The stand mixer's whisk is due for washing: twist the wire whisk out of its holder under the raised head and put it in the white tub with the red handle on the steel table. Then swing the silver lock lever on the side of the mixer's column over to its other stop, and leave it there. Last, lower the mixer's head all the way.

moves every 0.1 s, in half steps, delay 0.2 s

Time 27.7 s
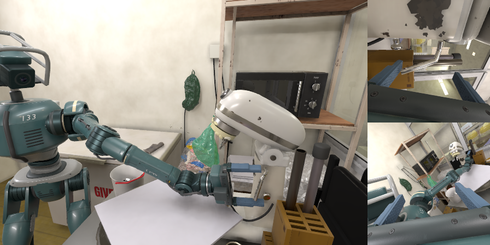C518 R333507366588506546540539417110e257574341 L551580353592482466477403489110e434559388

L488452492495502490500
L484448490495502490500
L479444493496502488500
L471442492
L463438495494504487500
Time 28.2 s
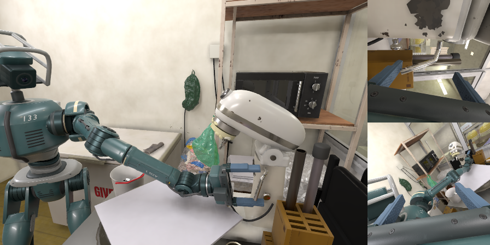C518 R335507365588507546540539417110e257574341 L551580353592481466476404489110e432558387

L456432497494504487500
L456430497
L459426496
L462424495
L463420495
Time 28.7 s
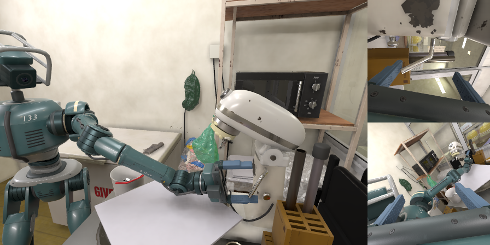C518 R335507365588507546540539417110e257574341 L545576354592479466474404490110e427555384

L468420495
L472420494
L479424493
L482428491
L486434491e497478503
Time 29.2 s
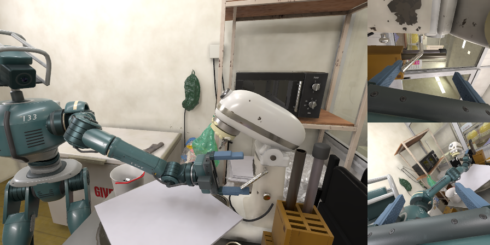C518 R334507366588506546540539417110e257574341 L540570355592480466475404490110e421548382

L489438490
hold
L495452490
L501470492497502490500
L506488496498500495500
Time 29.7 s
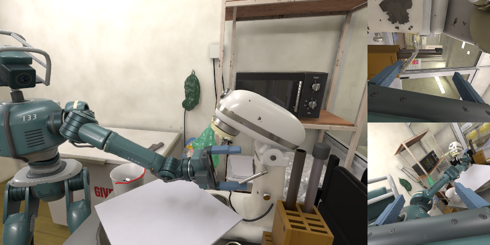C518 R334507366588506546540539417110e257574341 L539567355592480466475404490110e420545382

L503502497
L496514501
L478518507
L465514515
L461502514
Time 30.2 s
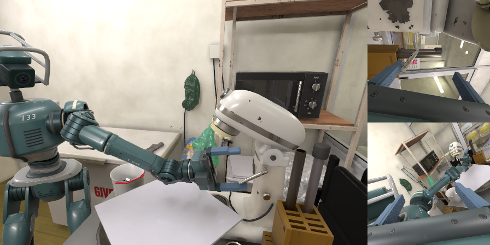C518 R333507366588506546540539417110e257574341 L537569356592478467474404491110e420548381

L468500512
L483502507
L493500502
hold
hold
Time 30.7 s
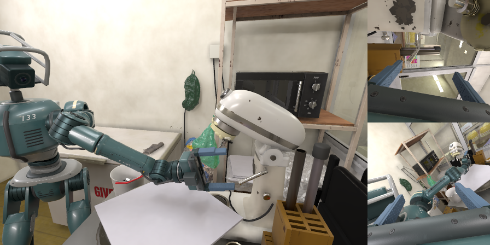C518 R333507366588506546541539417110e257574341 L530570358592478467473404491110e415546379

L490496505500500500460
L473490510502502501460
L452472517515504499460
L438456520529508497460e444446497
L438446518541512498460e445434506
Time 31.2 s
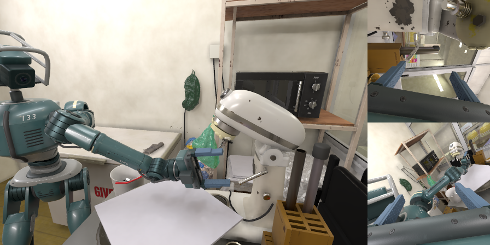C518 R333507366588506546541539417110e257574341 L523566361591480463473405484083e410542378

L448446513549514499460e453434513
L455444512554514498460
L460446511554516498460
L465442515554516496460
L472442518554516496460
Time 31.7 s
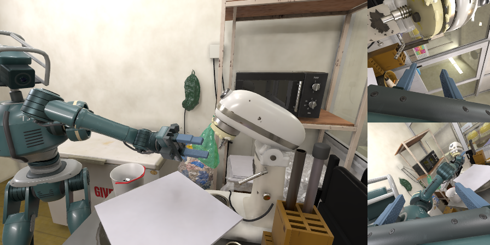C518 R333507366588506546541539417110e257574341 L510552364584499446466421449038e397525381

L484436522554516498466
L496430528556516499500
L517422536554514498500
L534416542554514498500
L551410548552514497500
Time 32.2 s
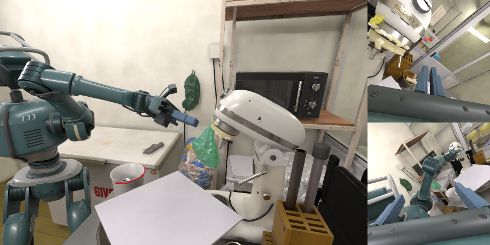C518 R333507366588506546541539417110e257574341 L510533371577524441456454423000e394507394

L560406551552516497500
L564406553550514497500
L563418550547512498500
L568454531541510498500
L572496507530508498500
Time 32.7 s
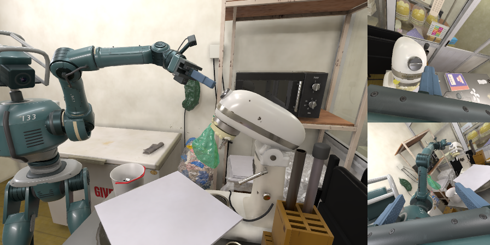C518 R333507366588506546541539417110e257574341 L524511383571546447446488417000e412501407

L562528486518506498500
L542538479
L514532484
L496524494
L487520502e476490489
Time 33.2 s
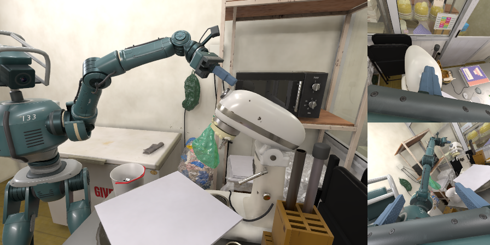C518 R333507366588506546540539417110e257574341 L537516382569553451442500418000e427508409

L482518502
L475524504500500500500
L471530504
L466534505499502502500
L464536506499502502500
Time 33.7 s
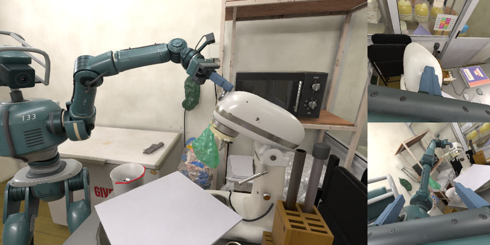C518 R333507366588506546541539417110e257574341 L533519383571550451443501418000e420506406

L464540506499502502500
L464542506501502503500
L464542504501502503500e468490495
L468542506501502503500
L473540505501502503500
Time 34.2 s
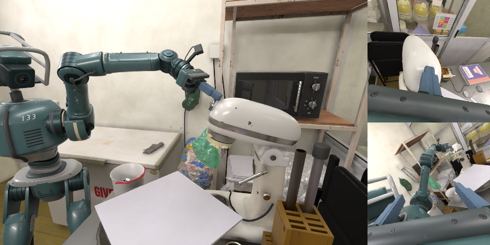C518 R333507366588506546541539417110e257574341 L525526384572548450443501418000e411503403

L480542508501500503500
L486538503
L490530503
L495522502
L497518501
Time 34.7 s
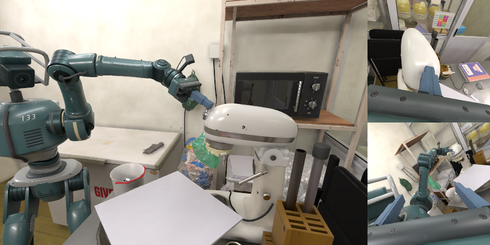C518 R333507366588506546541539417110e257574341 L520532385573546449443501418000e406502402

hold
hold
L497520501500502500500
L493524502499502496500
L493526502
L495522502503500499500
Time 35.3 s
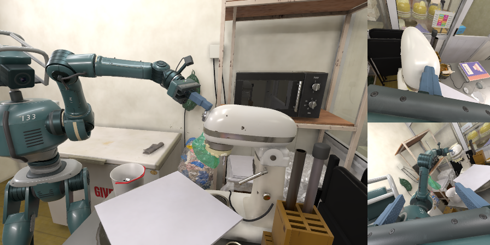C518 R333507366588506546541539417110e257574341 L519533385574544448442501418000e405502402

L496522501503500499500
L496522501
L497522501500500500500
L497520501501500498500
L497522501
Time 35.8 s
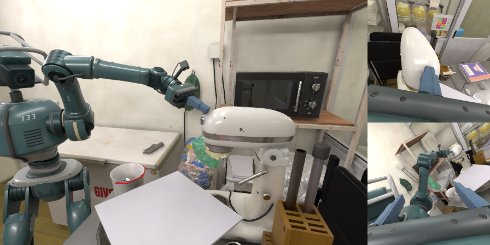C518 R333507366588506546541539417110e257574341 L518535385575541448442503418000e404502401

L495522502502500501500
L496524501502500501500
L497528501502500501500
hold
hold
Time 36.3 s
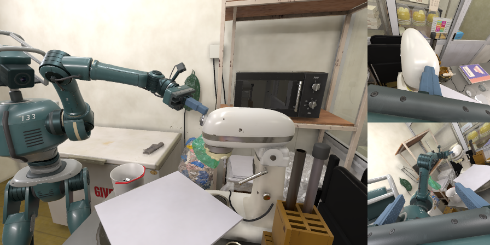C518 R332507366588506546541539417110e257574341 L517536385577537448443505418000e402503400

hold
L501520504506500508540
L500508506506500508540
L495484509506500508540e490484516
L485458512504500506540
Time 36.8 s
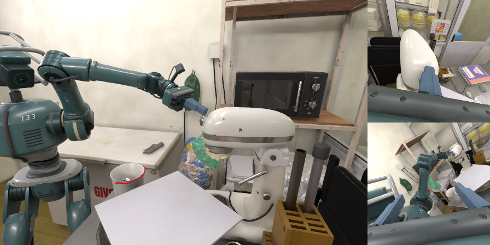C518 R333507366588506546541539417110e257574341 L516536386577537448442505418011e402503400

L463440525501500503540
L444446537501498503540
L441456540499498502540
L447466534500500500540
L463478525500502500540
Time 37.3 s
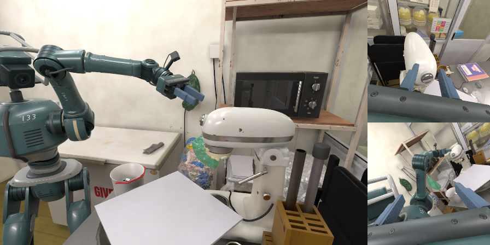C518 R333507366588506546541539417110e257574341 L506524393576540449443504418056e392497405

L478486515500500500540
L489494507500500500536e488494509
hold
hold
hold
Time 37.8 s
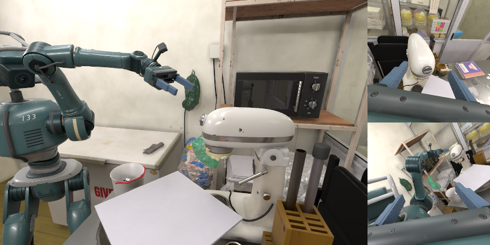C518 R333507366588506546541539417110e257574341 L501520396576540449443504418101e386495407

hold
L500500500
hold
hold
hold
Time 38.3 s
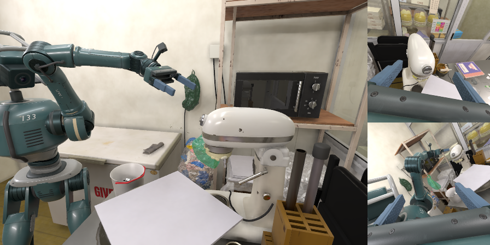C518 R333507366588506546541539417110e257574341 L501520396576540449443504418110e386495407

hold
hold
hold
hold
hold
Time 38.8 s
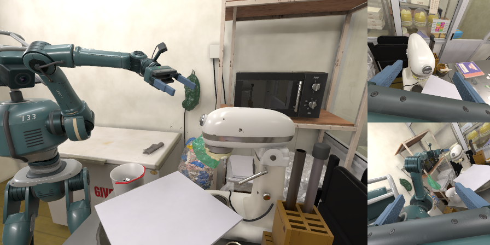C518 R333507366588506546541539417110e257574341 L501520396576540449443504418110e386495407

done
